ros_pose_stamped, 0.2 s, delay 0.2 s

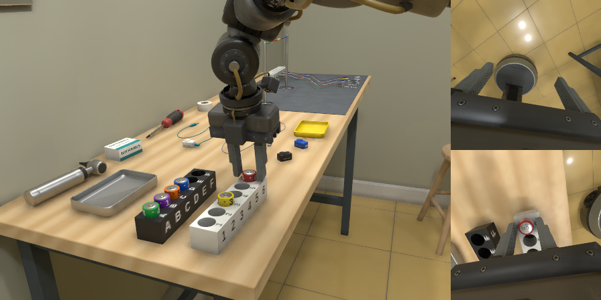R 319 -765 56, -13 -12 -98, -68 73 0, 35. L 527 -8 218, 0 0 -100, 0 -100 0, 110. Camera 581 -164 342, -32 -88 -35, -93 36 -4
right_pose: {position: {x: 0.3192, y: -0.7653, z: 0.0558}, orientation: {x: 0.365, y: -0.927, z: 0.031, w: 0.083}}
right_gripper: {position: 0.0350}
left_pose: {position: {x: 0.5272, y: -0.0083, z: 0.2181}, orientation: {x: -1.000, y: 0.000, z: 0.000, w: 0.000}}
left_gripper: {position: 0.1100}

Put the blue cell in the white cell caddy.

right_pose: {position: {x: 0.3588, y: -0.7718, z: 0.0922}, orientation: {x: 0.375, y: -0.923, z: 0.032, w: 0.083}}
right_gripper: {position: 0.0460}
left_pose: {position: {x: 0.5272, y: -0.0082, z: 0.2181}, orientation: {x: -1.000, y: 0.000, z: 0.000, w: 0.000}}
